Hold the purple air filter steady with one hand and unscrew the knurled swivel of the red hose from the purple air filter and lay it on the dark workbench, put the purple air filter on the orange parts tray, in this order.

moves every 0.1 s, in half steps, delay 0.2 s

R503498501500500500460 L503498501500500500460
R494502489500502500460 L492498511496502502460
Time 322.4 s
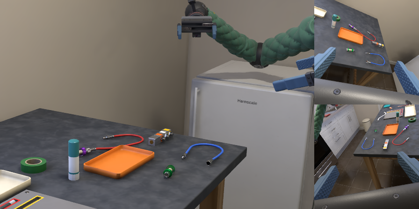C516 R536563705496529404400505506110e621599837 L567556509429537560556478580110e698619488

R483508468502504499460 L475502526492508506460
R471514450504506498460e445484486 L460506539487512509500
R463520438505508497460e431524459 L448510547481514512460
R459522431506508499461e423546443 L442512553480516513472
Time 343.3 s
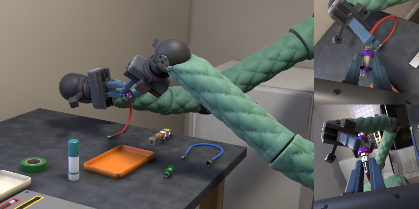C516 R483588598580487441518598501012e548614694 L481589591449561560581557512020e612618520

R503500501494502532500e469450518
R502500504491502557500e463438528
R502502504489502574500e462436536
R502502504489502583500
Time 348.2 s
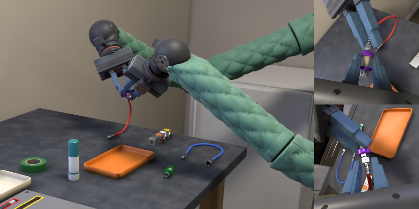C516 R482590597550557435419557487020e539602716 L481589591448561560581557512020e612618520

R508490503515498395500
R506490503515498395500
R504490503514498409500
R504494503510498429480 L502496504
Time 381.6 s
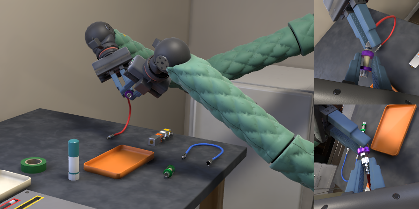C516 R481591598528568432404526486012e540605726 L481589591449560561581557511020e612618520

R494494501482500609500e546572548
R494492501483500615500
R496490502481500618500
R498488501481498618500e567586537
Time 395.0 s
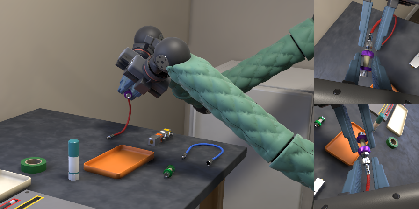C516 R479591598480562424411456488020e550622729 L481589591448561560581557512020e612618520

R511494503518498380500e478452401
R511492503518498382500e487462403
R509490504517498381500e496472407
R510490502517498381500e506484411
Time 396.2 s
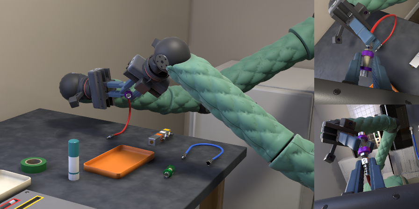C516 R483588598580486441517598501012e547614696 L481589591449561560581557512020e612618520

R502500504494502539500e471450513
R502502504490502571500
R500504504484502599500
R499506503483500615500
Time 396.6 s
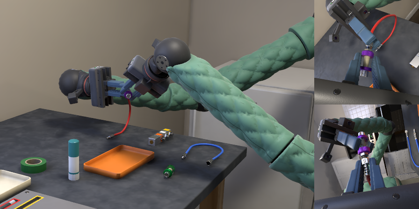C516 R483588598581501441498600498012e543608701 L481589591448561561581557512020e612618520

R496504502482500618500
R495504503482502620500
R493502504480502621500
R493500504482500616500
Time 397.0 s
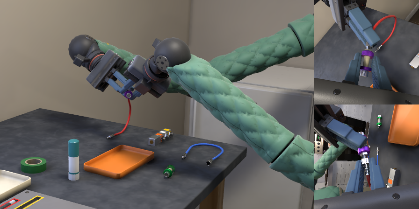C516 R482590598562548438432573489012e540603712 L481589591449560561581557512020e612619520

R492498502484500608500e519532567
R494496501484500608500e534556552
R494494501481500611500
R495492503482500616500e550572557
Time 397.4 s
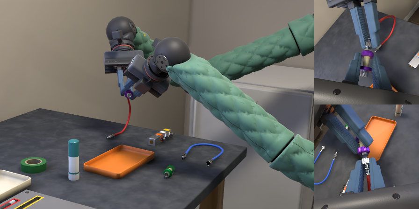C516 R480591598500569428402485486012e544610734 L481589591449561561582557511020e612618520

R496490505482500620500e559580553
R497488504482502620500
R498486505479502624500
R505486504480500612500e584600497
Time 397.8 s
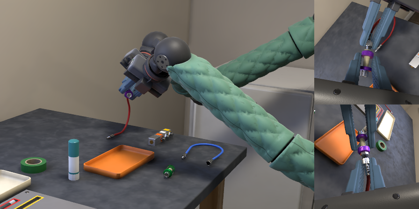C516 R479590598456544421438422491012e552621743 L481589591449561561581557512020e612618520

R505492506484500590500e581596469
R505496506490502562500e563574460
R503496505493502531500e531538473
hold
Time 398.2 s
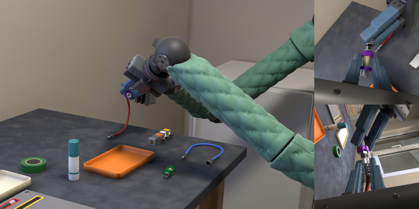C516 R478588599442487419518402503012e571644743 L481589591448561560581557512020e612618520

hold
hold
hold
hold
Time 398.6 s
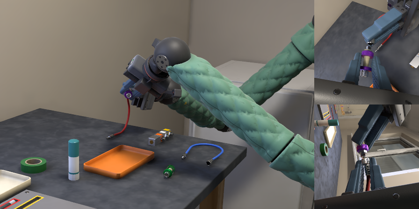C516 R478588599443481420526404505012e572645742 L481589591448561560581557512020e612618520

R500498500
hold
hold
R503498501
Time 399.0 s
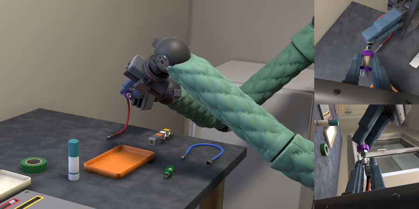C516 R478588599443481420526403505012e572645742 L481589591448561560581557512020e612618520

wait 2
R500496509501500493500 L505496497
R498498517502500486500e493492508 L510496493501498497500
R492500524504500478500e488484515 L515496485503494494500
R487502527505500470500 L515496481504492491500
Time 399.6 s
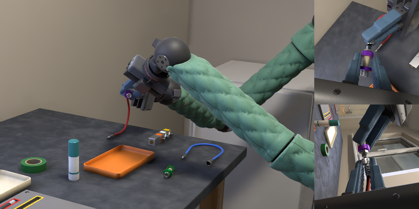C516 R478588600442483420522403505012e572645743 L481589590448561560581557512020e613618519

R480504526505498466500 L513498477504492491500
R474510520506498463500 L513500477503494489500
R472514510506500463500 L511500478503494489500
R470514507506500463500 L509500477504492491500
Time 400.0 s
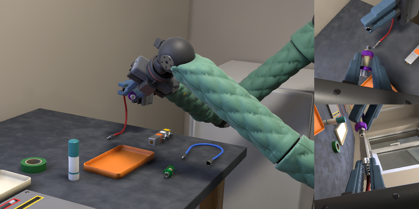C516 R475589604441496420504400502012e569641747 L484589586449562560584552517020e615618517

R471516501507500465500 L506500477504492491500
R470514500507500465500 L506502477504492491500
R473516496507504465500 L504502478504494491500
R473518496507508465500 L502504478503494489500
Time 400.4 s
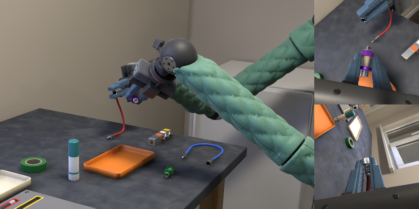C516 R468593606443515420477403498012e563634748 L485590581450564559586545524020e617618515

R474518493507510465500 L501504479503492489500
R474518493507512467500 L499504480504492491500
R475518491508516469500 L499506480504492491500
R476518492508518469500 L497506481504492491500e491504509
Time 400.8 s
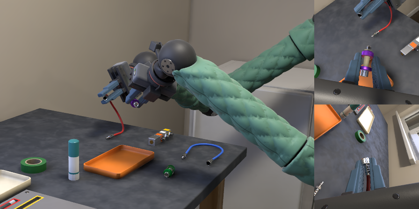C516 R461598604446536424450414495012e556628740 L485592576452566558588537530020e618617513

R477518491508518469500 L495508482503492492500
R476520492508518471500 L495510482503494492500
R477520491508518471500 L495510482504494491500
R479522491509520470500 L494512485503492489500
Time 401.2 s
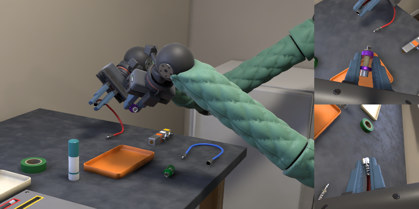C516 R456602602447551432433426497012e553626733 L484594572453567558588531536020e618617513

R481522490509520470500 L494514488503492489500
R479522491508520469500 L493516486504492491500
R481522490507518469500 L495516487504492491500
R482524491508518471500 L496518488504492491500
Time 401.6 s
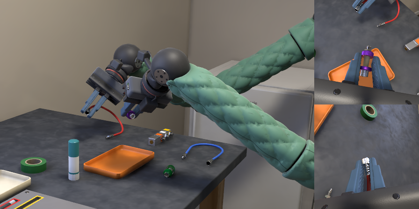C516 R451608599452568444417445505012e548620720 L483598567456569558588522542020e618617513

R484526490508518471500 L494520489504492491500
R485526492507518469500e487470432 L493522490504492491500
R488526490507518469500e491470430 L494522492502494490500
R489528492507518469500 L496524493502494490500
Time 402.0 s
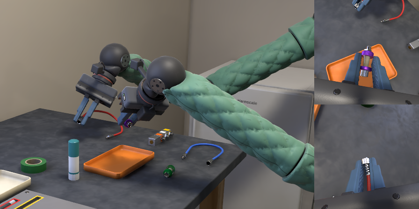C516 R446614596462580454408464514012e545614709 L481603564457570557587514547020e618617513

R490528494507516469500 L497526495504492491500
R495530494504514469500 L498528496504492491500
R497526495503514471500 L499528498504492491500e491514518
R501526497503512476500 L500524500503494492500
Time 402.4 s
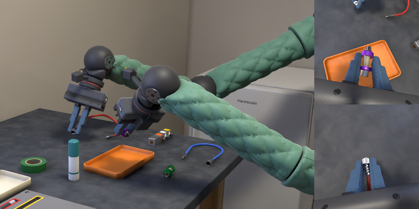C516 R444621594475589461404483523012e544610701 L480608562459571557585508551020e618618514

R500518500501506484500 L501520502502496495500
R501508502499502494514 L501512502501496497500
L501506502501498497500
hold
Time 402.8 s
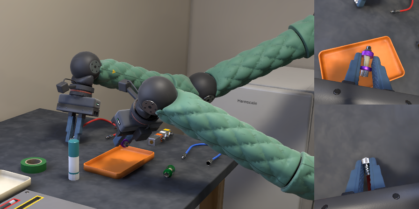C516 R443627593489593464405500530012e543606694 L479615562461572557583501556020e618620516

R501496502
hold
hold
hold
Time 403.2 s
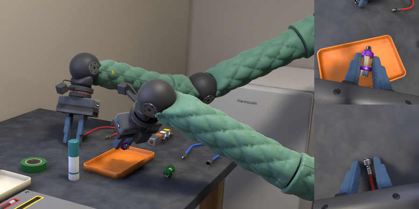C516 R443628593489593464405500531026e543606694 L479615562461572557583500556020e618620516

hold
hold
R503496505 L502496504
hold
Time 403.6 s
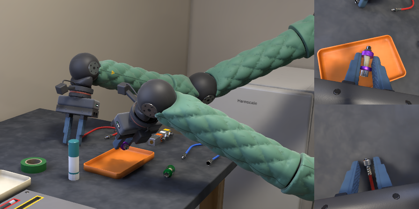C516 R443628593488593464405500531026e543606694 L479615562461572557583500556020e618620516

hold
L502496504
hold
R502494504
R503480510495500503500 L501504502
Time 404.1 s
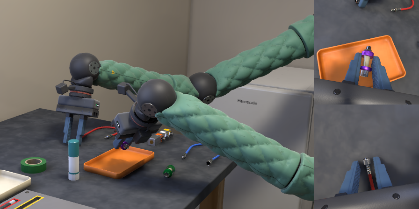C516 R443628593488593464405500531026e543606694 L479615562461572557583500556020e618620516

R506462520488500504500 L502512504
R509442534482500505500e505518527 L502520504
R512428544477500508500e506524537 L502524504
R510428553475500509500e508526545 L504528503
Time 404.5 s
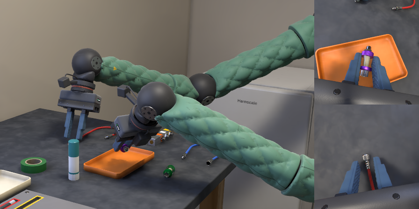C516 R444620597486589457405500531026e544609700 L479618562461572557583500556020e619621516

R509428561477500508500e506522546 L504528503500498500500
R508434563478500505500e507520544 L501520502
R507436566479500507500e507516544 L501512502
R506452555484498504500e508512532
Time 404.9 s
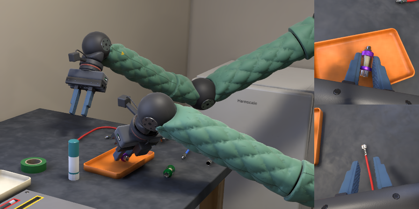C516 R446608607481581445405499531026e545614709 L480624562461572557582500557020e620624517

R505466540490498503500
R504482521494500501500
R502492508
hold
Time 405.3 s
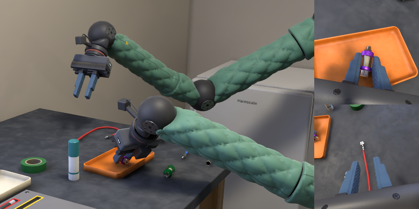C516 R447599618479574436405500531026e547618719 L479625562461572557582500557020e621624517

R502496504
L502496504500500500515
hold
hold
hold
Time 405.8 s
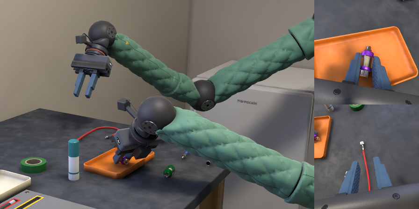C516 R447599618479574436405500531026e547618719 L479625562461572557582500557024e621624517

hold
L504482498
L507464492
L514432484
L521406475e485468485
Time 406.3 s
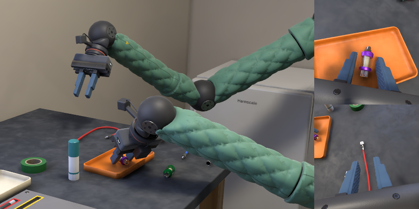C516 R447599618479574436405500531026e547618719 L480625562461572557582500557035e621624517

L524390467e484462483
L524394467e484460482
L520414474e484466486
L516440483
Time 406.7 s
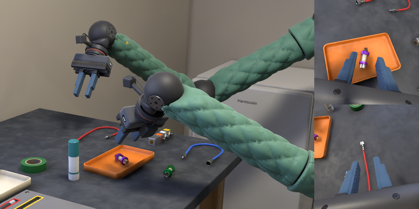C516 R447599618479574436405500531026e547618719 L484605556461572557582500557035e620615510

L508466494
hold
hold
hold
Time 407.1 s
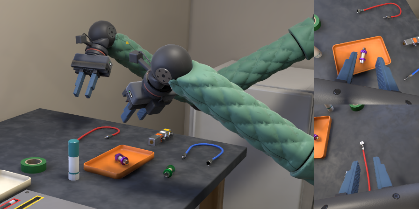C516 R447599618479574436405500531026e547618719 L486594552461572557582500557035e619612508

hold
hold
hold
hold
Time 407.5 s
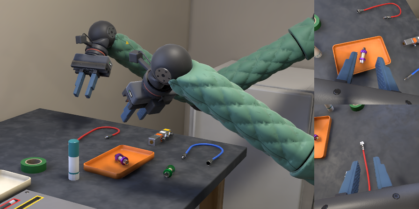C516 R447599618479574436405500531026e547618719 L486594552461572557582500557035e620612508

hold
hold
hold
